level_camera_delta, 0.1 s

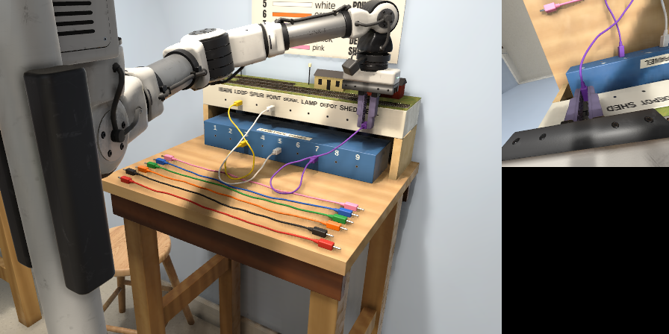R 260 275 931, 0 100 0, -84 0 54, 11. Base. Camera 407, 0 38 92, 100 -1 0

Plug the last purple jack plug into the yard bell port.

R504500506500500500489 B500500500
